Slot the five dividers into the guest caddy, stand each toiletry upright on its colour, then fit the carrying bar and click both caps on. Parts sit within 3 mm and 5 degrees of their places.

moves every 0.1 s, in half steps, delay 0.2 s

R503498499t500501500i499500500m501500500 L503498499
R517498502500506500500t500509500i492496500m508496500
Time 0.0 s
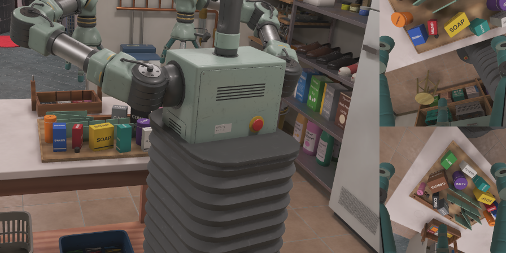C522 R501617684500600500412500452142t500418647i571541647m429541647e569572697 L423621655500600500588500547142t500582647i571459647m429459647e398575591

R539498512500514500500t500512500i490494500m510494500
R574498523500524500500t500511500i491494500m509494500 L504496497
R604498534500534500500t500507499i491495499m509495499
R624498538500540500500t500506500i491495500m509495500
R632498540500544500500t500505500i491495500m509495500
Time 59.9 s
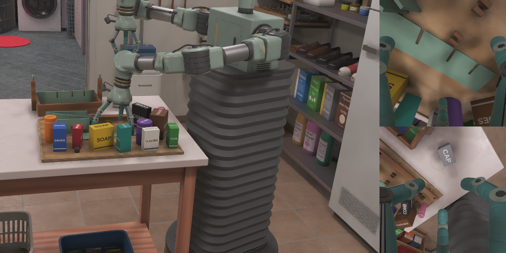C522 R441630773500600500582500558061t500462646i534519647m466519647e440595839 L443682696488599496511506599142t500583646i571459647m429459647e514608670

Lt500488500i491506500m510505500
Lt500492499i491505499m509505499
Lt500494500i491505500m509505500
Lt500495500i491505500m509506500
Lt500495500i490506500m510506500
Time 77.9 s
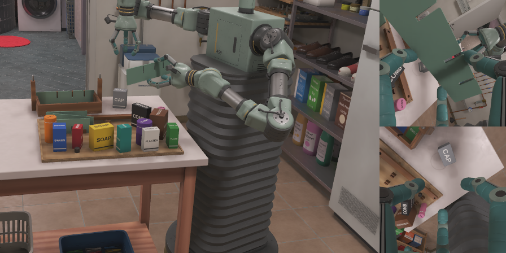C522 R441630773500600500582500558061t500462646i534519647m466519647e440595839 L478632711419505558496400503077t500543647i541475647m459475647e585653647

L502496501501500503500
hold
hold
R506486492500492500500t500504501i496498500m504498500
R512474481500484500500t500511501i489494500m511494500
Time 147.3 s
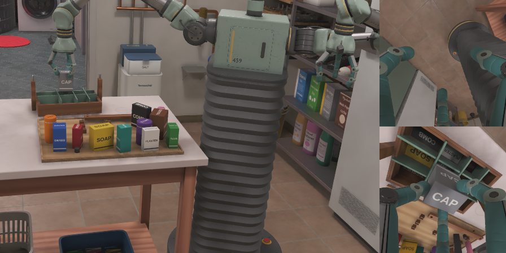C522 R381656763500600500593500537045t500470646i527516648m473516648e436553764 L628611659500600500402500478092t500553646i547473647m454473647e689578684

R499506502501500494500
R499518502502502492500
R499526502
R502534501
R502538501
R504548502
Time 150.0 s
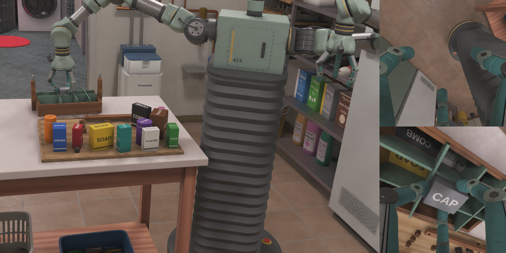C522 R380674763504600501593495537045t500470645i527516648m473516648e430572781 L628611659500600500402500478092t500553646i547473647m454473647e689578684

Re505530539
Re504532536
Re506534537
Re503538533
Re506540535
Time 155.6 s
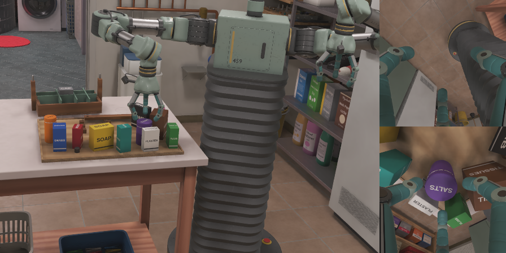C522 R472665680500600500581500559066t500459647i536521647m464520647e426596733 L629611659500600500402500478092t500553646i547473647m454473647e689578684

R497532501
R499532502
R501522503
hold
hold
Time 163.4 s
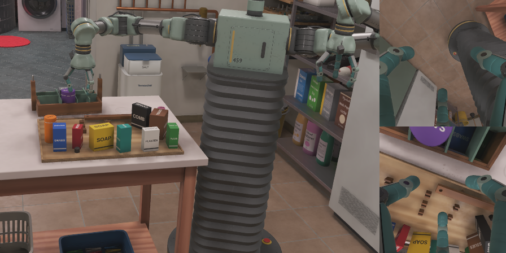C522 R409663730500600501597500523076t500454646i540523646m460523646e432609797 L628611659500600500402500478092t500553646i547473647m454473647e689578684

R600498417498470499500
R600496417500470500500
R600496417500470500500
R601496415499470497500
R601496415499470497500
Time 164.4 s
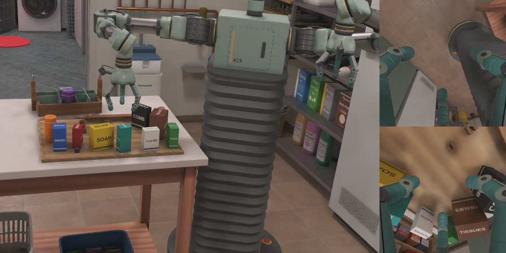C522 R453663692500600500577500564076t500454646i540523646m460523646e422599755 L628611659500600500402500478092t500553646i547473647m454473647e689578684

R598496416498472499500
R594498421498472499500
R572510441498478499500
R546520463498486499500
R521520486
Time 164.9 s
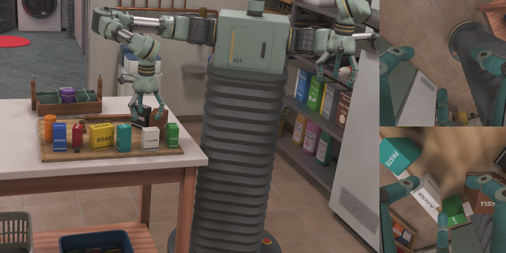C522 R474663674500600500561500579076t500454646i540523646m460523646e428592726 L629611659500600500402500478092t500553646i547473647m454473647e689578684

hold
hold
hold
hold
R497512501
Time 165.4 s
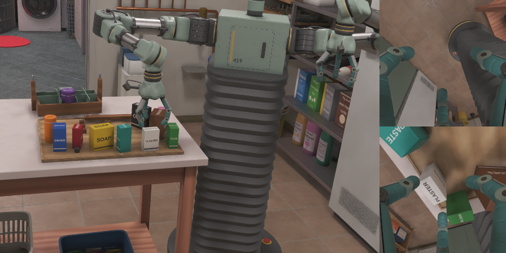C522 R477666672500600500559500580076t500454646i540523646m460523646e429593722 L629611659500600500402500478092t500553646i547473647m454473647e689578684

R496524500
R496534500
R497534501
R499524502
R501510503
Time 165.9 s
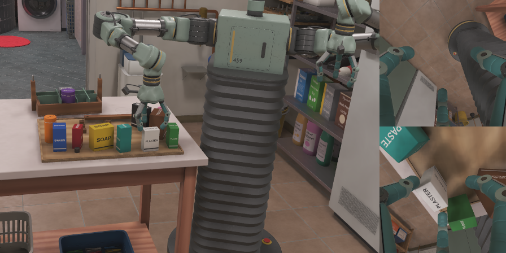C522 R476672671500600500559500580076t500454646i540523646m460523646e429596722 L629611659500600500402500478092t500553646i547473647m454473647e689578684

R501500503500500500500
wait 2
Rt500504500i497499500m503498500
hold
Rt500504500m503498500
Rt500504500m503498500
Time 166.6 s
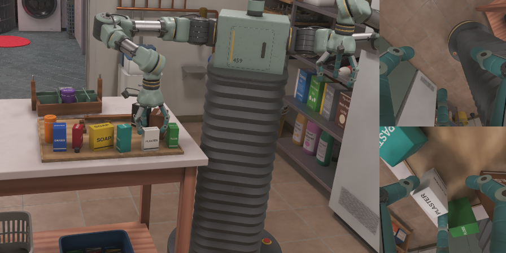C522 R476673672501600500560500580073t500456646i539522646m461522646e429597722 L629611659500600500402500478092t500553646i547473647m454473647e689578684

Rt500504500m503499500
Rt500504500m503499500
Rm503499500
Rt500503501
Rt500502501
Rm502497500
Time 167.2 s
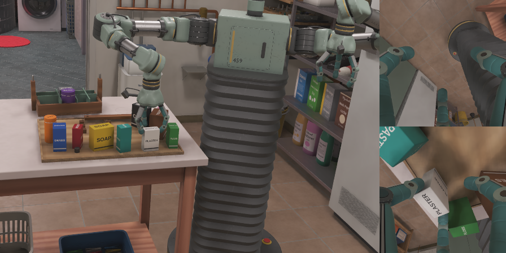C522 R476673672501600500560500580066t500461647i537522646m465521647e429597722 L629611659500600500402500478092t500553646i547473647m454473647e689578684

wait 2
R499474506
R493452514
R475440539
R457444570
R441458595
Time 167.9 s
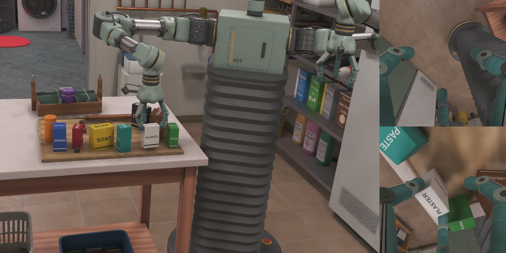C522 R475667674500600500559500580066t500461648i537522646m465521647e428594725 L629611659500600500402500478092t500553646i547473647m454473647e689578684

R430468608
R426478610
R424480609
R425480608502502501500
R425478608e517554640
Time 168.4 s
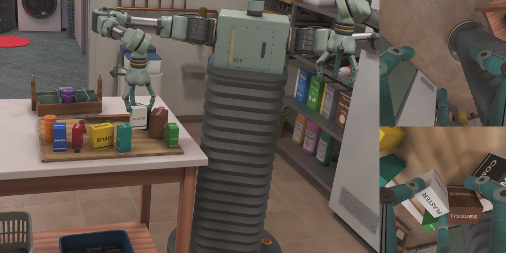C522 R459660696501600500560500580066t500461648i537522646m465521647e422599756 L628611659500600500402500478092t500553646i547473647m454473647e689578684

R424478605
R423480604
R418480604
R416478603
R416478600
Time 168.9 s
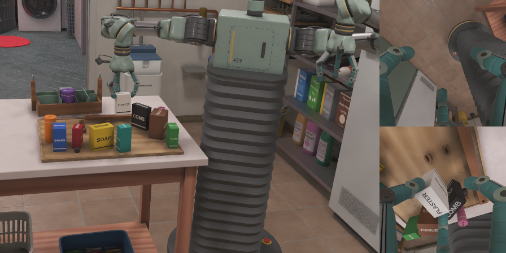C522 R442656719501600500560500580066t500461648i537522646m465521647e428609787 L628611659500600500402500478092t500553646i547473647m454473647e689578684

R416478600e545492587
R413478597e543490577
R409478595
R407478591
R405480590
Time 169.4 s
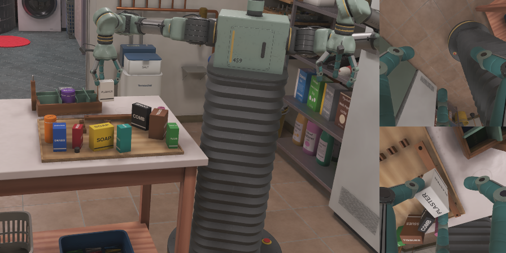C522 R422652741501600500561499580066t500461648i537522646m465521647e439608807 L628611659500600500402500478092t500553646i547473647m454473647e689578684

R402480587499502502500
R400478583e509470514
R396478581e499476502
R397478579
R397478579
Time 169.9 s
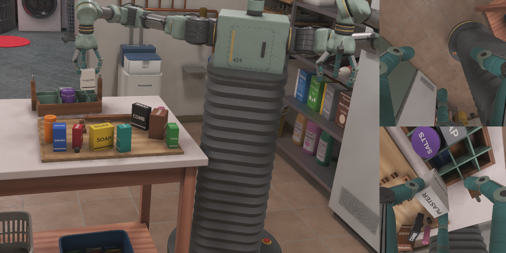C522 R400648759501600500561500579066t500461648i537522646m465521647e443601813 L628611659500600500402500478092t500553646i547473647m454473647e689578684

R400482578
R409498570
R426516558e479502471
R455534535
R479542518
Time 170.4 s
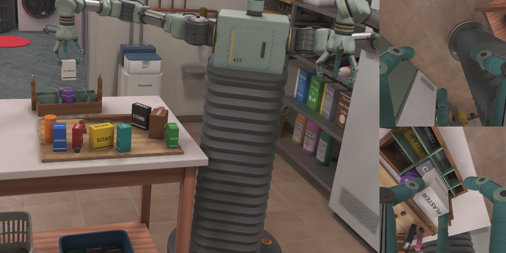C522 R378646775501600499561500579066t500461648i537522646m465521647e439595808 L628611659500600500402500478092t500553646i547473647m454473647e689578684

R497530505
R504514502
hold
hold
hold
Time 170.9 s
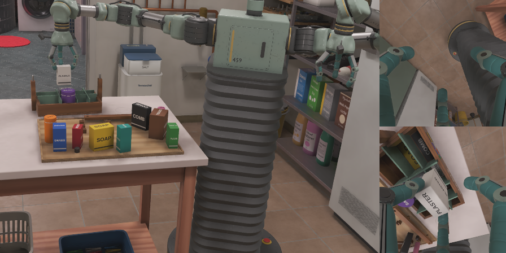C522 R375652777501600500561500579066t500461648i537522646m465521647e438599807 L628611659500600500402500478092t500553646i547473647m454473647e689578684

R504510502501502503500
R505524503
R505534503
R505534503
R504536502
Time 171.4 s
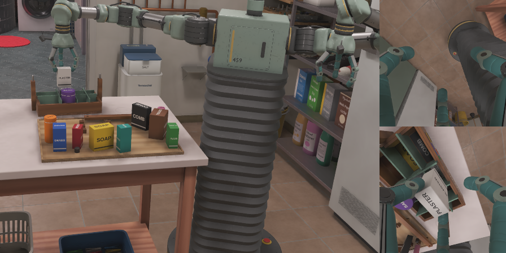C522 R375656777500600500562500579066t500461648i537522646m465521647e439601808 L628611659500600500402500478092t500553646i547473647m454473647e689578684

R504540502e499532497
R502550501
R502556501
R502556501
R504546502
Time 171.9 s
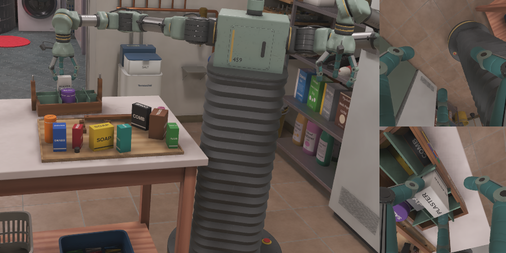C522 R376667777500600500562500579066t500461648i537522646m465521647e439607808 L628611659500600500402500478092t500553646i547473647m454473647e689578684

R504528502
hold
hold
hold
hold
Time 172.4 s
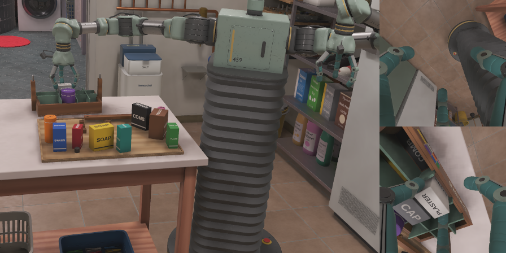C522 R376673777499600500562500579066t500461648i537522646m465521647e439611808 L629611659500600500402500478092t500553646i547473647m454473647e689578684

R498496504
R498494504
R498496504
R499500502
hold
hold
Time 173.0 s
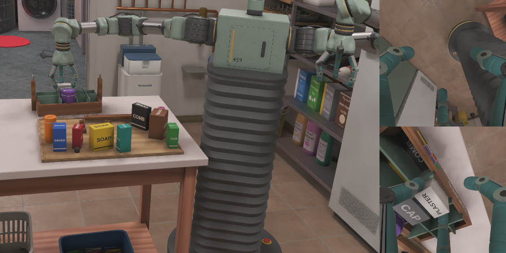C522 R375673777500600500562500579066t500461648i537522646m465521647e439610807 L628611659500600500402500478092t500553646i547473647m454473647e689578684

hold
R501500503t500501500m501499500
Rt500501500m500500501
Rt500498500i501501500m499501500
R504494502t500497500i503502500m498501500
R505476498t500495500i504502500m497502500
R510454489500496500500t500491499i506503500m495502499
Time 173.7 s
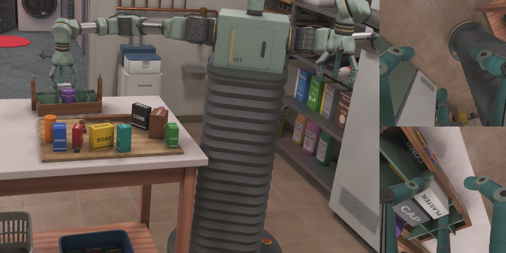C522 R375673777500600500562500579069t500460648i538522646m463522647e439610807 L628611659500600500402500478092t500553646i547473647m454473647e689578684

R522446462500486500500t500494499i503501500m497501499e499480502
R538452432500476500500i499500500
R552470405500470500500i498499500
R559482393500466500500
R560492389500464500500e481498472
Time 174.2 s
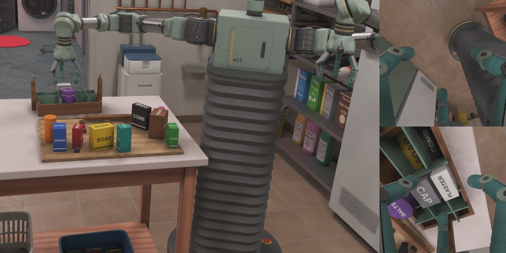C522 R381665767499600501552500585079t500452647i541524646m460524646e439607808 L628611659500600500402500478092t500553646i547473647m454473647e689578684

R560494389500462500500e479504466
R560494389498462499500t500501500e475506457
R563494389498464499500
R563494389499464497500
R563496389501464498500
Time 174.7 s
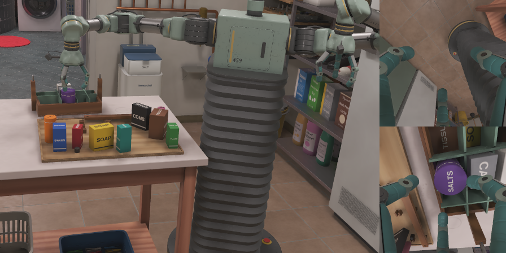C522 R394664742499600500526500597078t500453647i541524646m460524646e434607800 L628611659500600500402500478092t500553646i547473647m454473647e689578684

R560496389500462500500e467496429
R560494389498462499500
R560494389498464499500
R562494390498464499500
R562494390500464500500
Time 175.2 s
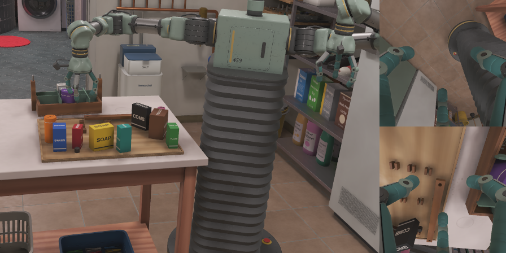C522 R407663717500600500498500600078t500453647i541524646m460524646e427605784 L628611659500600500402500478092t500553646i547473647m454473647e689578684

R562494390500462500500
R561494388498464499500
R561494388498464499500
R560494389498464499500
R562494390498462499500
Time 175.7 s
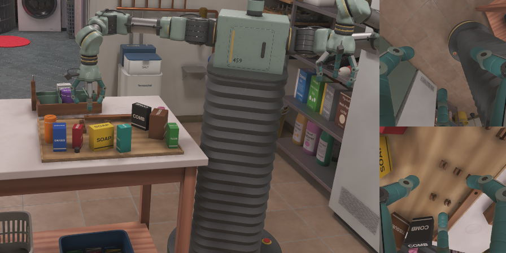C522 R421663692500600500470500595078t500453647i541524646m460524646e423600762 L628611659500600500402500478092t500553646i547473647m454473647e689578684

R562494390498464499500
R557496396498466499500e516482384
R544508421500474500500
R527518453500484500500
R514518482
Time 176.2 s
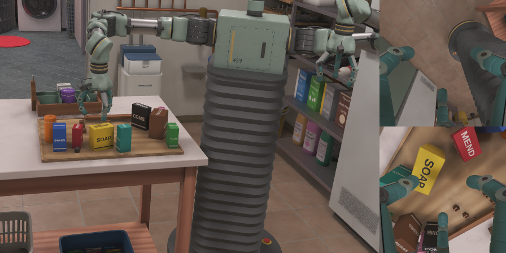C522 R433663668501600501446500584078t500453647i541524646m460524646e424597738 L628611659500600500402500478092t500553646i547473647m454473647e689578684

R504510497498498499500
hold
hold
hold
R502508501
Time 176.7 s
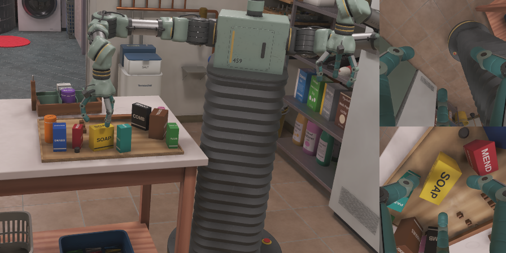C522 R434666666501600500443500582078t500453647i541524646m460524646e425597735 L628611659500600500402500478092t500553646i547473647m454473647e689578684

R500520500
R500530500
R499530502
R501520503
hold
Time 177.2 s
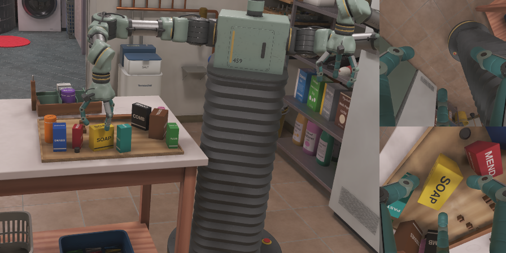C522 R434671665501600500443500582078t500453647i541524646m460524646e425599734 L628611659500600500402500478092t500553646i547473647m454473647e689578684

hold
hold
Rt500511500i494496500m507496500
Rm506496500
Rt500510500i494496500m506496500
Rt500509499i494497500m506496500
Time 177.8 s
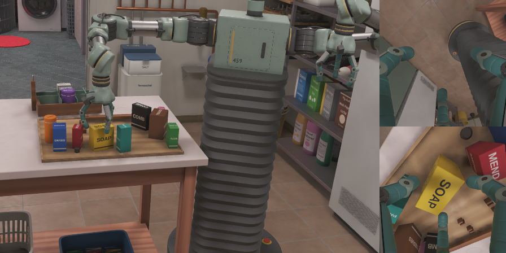C522 R434672665501600500443500582069t500459647i538522646m463522646e425599734 L628611659500600500402500478092t500553646i547473647m454473647e689578684

Rt500510499i494497500m505497500
Rt500510499m506496500
Rt500511499i495496501
Rt500512498i495494500m506494500
Rt500514496i495492499m506492498
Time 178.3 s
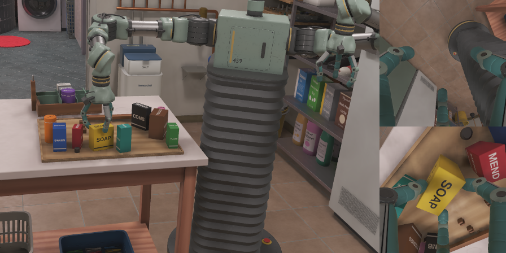C522 R434672665501600500443500582058t500467648i533521648m467521647e425599734 L629611659500600500402500478092t500553646i547473647m454473647e689578684

Rt500515495i494490498m507490498
Ri494489498m506489498
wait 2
R500474504
R497450510
R489424526
R480414551499502502500
R467426580500504500500
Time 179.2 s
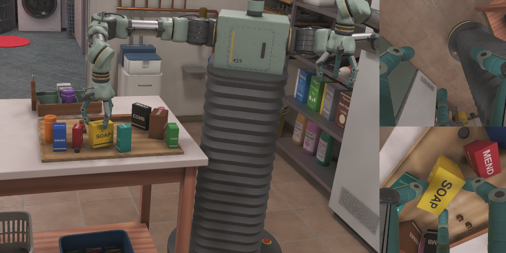C522 R433666667501600500443500582057t500467648i533520648m467520648e425598737 L628611659500600500402500478092t500553646i547473647m454473647e689578684

R456446601500506500500
R448466615500508500500
R445474618500508500500
R443478617502508501500
R440478613502506501500
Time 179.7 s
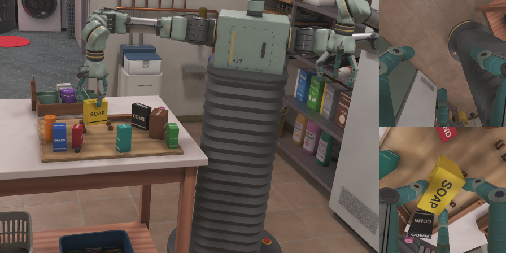C522 R423654688500600499447501585057t500467648i533520648m467520648e423599759 L628611659500600500402500478092t500553646i547473647m454473647e689578684

R439478612502506501500
R436478613500506500500e517522584
R432476611500508500500e519520576
R429476609500508500500
R424476605502508501500
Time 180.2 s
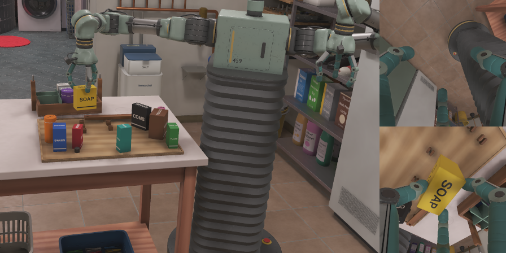C522 R409650713501600500451501587057t500467648i533520648m467520648e426605780 L628611659500600500402500478092t500553646i547473647m454473647e689578684

R422478601502506501500
R417478597502506501500
R414476595500506500500
R409476592500508500500
R404476587499508502500
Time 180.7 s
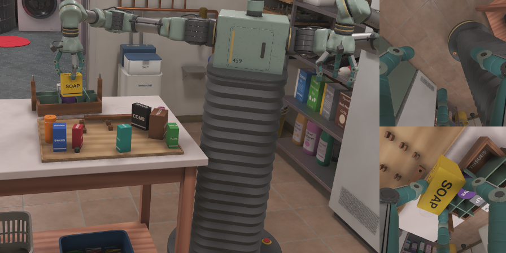C522 R390646735501600500456500590057t500468648i533520648m467520648e429602791 L628611659500600500402500478092t500553646i547473647m454473647e689578684

R403476585501508503500
R407480582501506503500
R418496574502506501500
R433516562
R460534538
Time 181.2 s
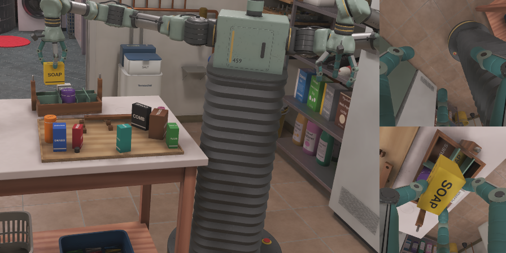C522 R369643753501600500461501592057t500468648i533520648m467520648e428596788 L628611659500600500402500478092t500553646i547473647m454473647e689578684

R482540518
R498528504
R502512501
hold
R504496502499500502500
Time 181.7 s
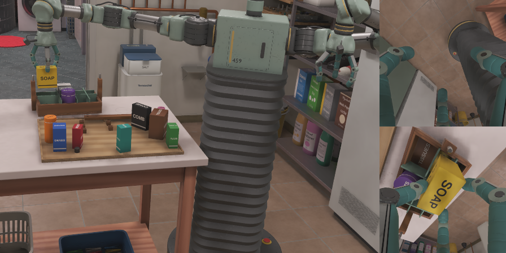C522 R363650758501600500462500593057t500467648i533520648m467520648e427598785 L628611659500600500402500478092t500553646i547473647m454473647e689578684

hold
hold
R504508500
R507522499502500501500
R507534499
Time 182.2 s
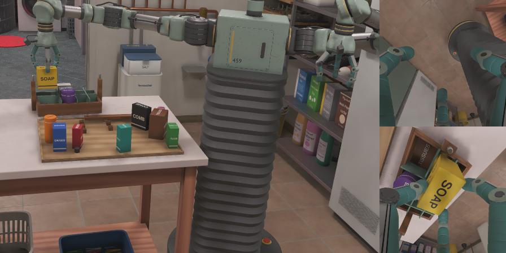C522 R363651758500600500462500592057t500468648i533520648m467520648e427598786 L628611659500600500402500478092t500553646i547473647m454473647e689578684

R506538501
R504538502
R504540502
R504548502
R504556502
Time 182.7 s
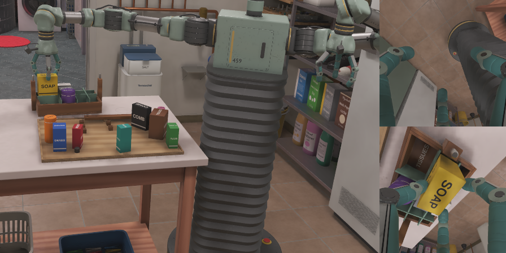C522 R364660758500600501462499592057t500467648i533520648m467520648e428601787 L628611659500600500402500478092t500553646i547473647m454473647e689578684

R504554502
R504546502e500524496
R504526502
R504510502
hold
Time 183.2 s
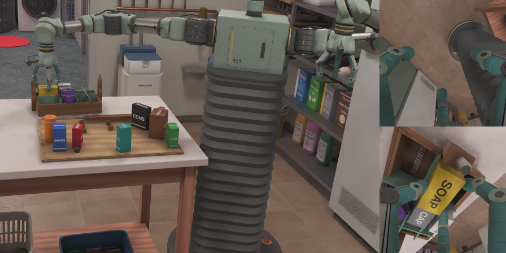C522 R364672758500600501462499592057t500468648i533520648m467520648e428606786 L628611659500600500402500478092t500553646i547473647m454473647e689578684

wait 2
R502500501t500501499i497495499m503495499
R502502501t500499500i500500501m501500500
R504500502t500499500i501501500m499501500
R504496502t500499500i503502500m497502500
R502486501t500497500i504502500m496502500
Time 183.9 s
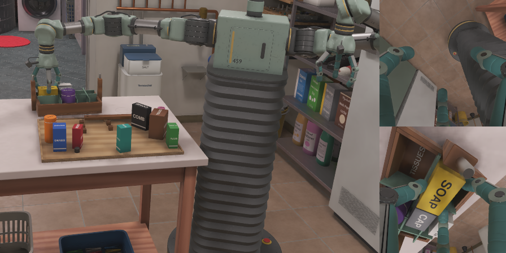C522 R364672758500600501462499592059t500465648i534521648m467521648e428606786 L628611659500600500402500478092t500553646i547473647m454473647e689578684

R502476501t500490499i507503499m492503499
R502468501t500492499i505501499m494501499
R504466502t500496499i500499499m499499499
Ri497498500m502498500
R504486502t500501500i497498500
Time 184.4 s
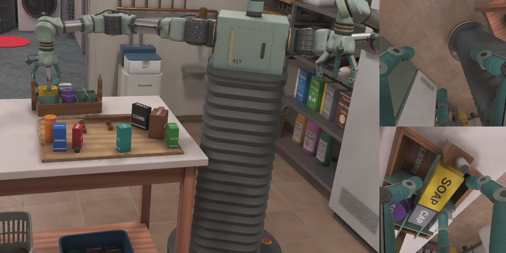C522 R364668757500600501462499592074t500457647i539523647m461523647e428604787 L628611659500600500402500478092t500553646i547473647m454473647e689578684

hold
Rm501499500
hold
R502492501t500496500i504501500m497502500
R504472500
R508448493
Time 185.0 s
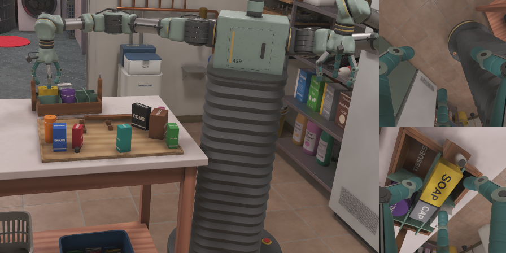C522 R364667758500600501462499592069t500458647i537522647m463521647e428604787 L628611659500600500402500478092t500553646i547473647m454473647e689578684

R523432469500496500500
R540430437500492500500e496482498
R555452409500488500500e496492491
R564480391498488499500e492502480
R568500384498486499500e489508469 Le499500497
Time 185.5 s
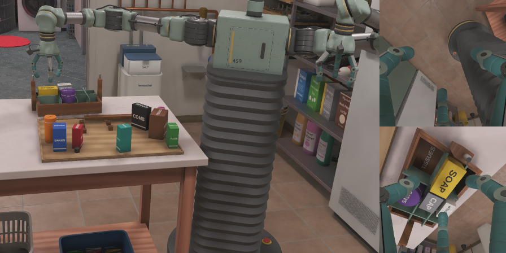C522 R368655751500600501459499591076t500454647i540523647m460523647e428600787 L628611659500600500402500478092t500553646i547473647m454473647e689578684

R567508381498486499500
R563508380500486500500
R559510380500486500500
R554508375498486499500
R550506375498486499500
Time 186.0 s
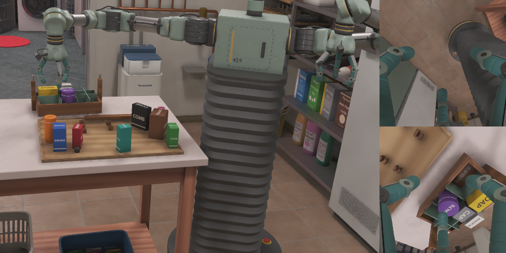C522 R382656724500600501450499587076t500454647i540523647m460523647e425601778 L628611659500600500402500478092t500553646i547473647m454473647e689578684

R545506372498486499500
R540508372500486500500
R530508369500486500500
R524508368498486499500
R518508367498486499500
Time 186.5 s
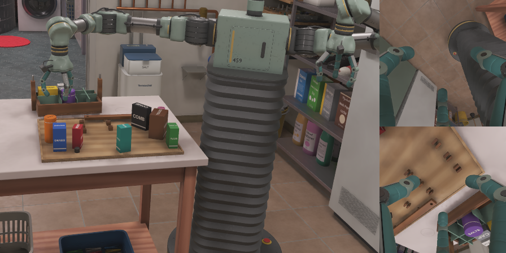C522 R392659696500600501441499581076t500454647i540523647m460523647e422600756 L628611659500600500402500478092t500553646i547473647m454473647e689578684

R513508367497486501500e523494358 Le498498499
R512506366499486502500
R510506374499488502500
R510516404499490502500
R508526441
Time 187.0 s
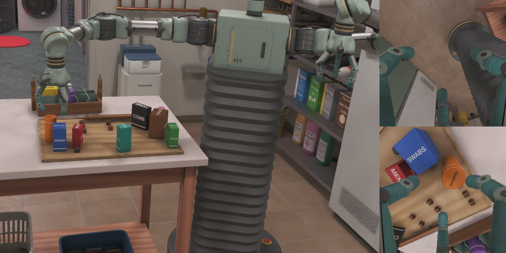C522 R395661665501600501432500574076t500454647i540523647m460523647e428599725 L628611659500600500402500478092t500553646i547473647m454473647e689578684

R504522475
hold
R501500503
hold
hold
